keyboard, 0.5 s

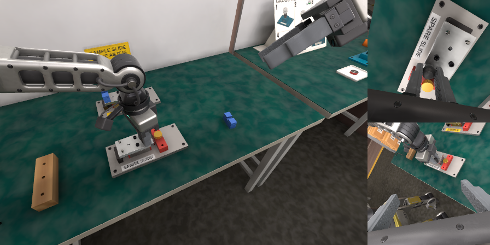R 145 135 282, -74 67 -1, 31 36 88, 110. L -112 392 308, 0 100 0, -62 0 78, 21. Base. Camera 1287, 0 73 69, 100 0 0

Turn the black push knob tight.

L> z15
